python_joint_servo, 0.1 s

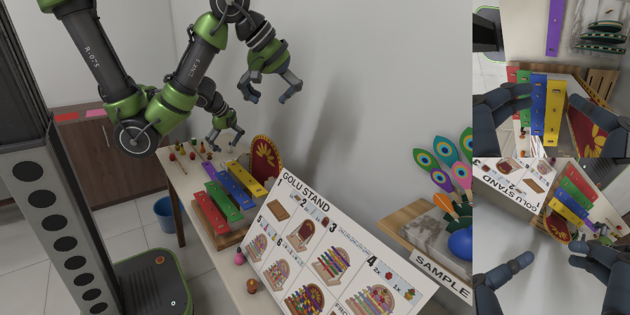R joints 28 9 139 2 -103 -152, 461 -370 471, 25 23 -94, -67 74 0, 46, tips 0 -32 129, 12 31 130, -12 31 130. L joints -48 11 90 -31 -73 -130, 458 -117 221, 2 0 -100, 100 -1 2, 48, tips 0 33 130, 12 -32 131, -12 -32 132. Torso joints 817. Base. Camera 110 -859 666, 40 76 -51, 88 -47 -1
right.servo_j([0.492, 0.153, 2.418, 0.036, -1.803, -2.650])
right.gripper.move(0.046)
right.move_thumb(0.000, -0.032, 0.129)
right.move_index(0.012, 0.031, 0.130)
right.move_middle(-0.012, 0.031, 0.130)
left.servo_j([-0.842, 0.192, 1.563, -0.537, -1.270, -2.275])
left.gripper.move(0.048)
left.move_thumb(0.000, 0.033, 0.130)
left.move_index(0.012, -0.032, 0.131)
left.move_middle(-0.012, -0.032, 0.132)
torso.move(0.817)
base.move(0.000, 0.000, 0.000)

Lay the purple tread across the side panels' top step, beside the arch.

right.servo_j([0.494, 0.153, 2.417, 0.036, -1.802, -2.651])
right.gripper.move(0.047)
right.move_thumb(0.000, -0.032, 0.130)
left.servo_j([-0.730, 0.057, 1.667, -0.493, -1.195, -2.372])
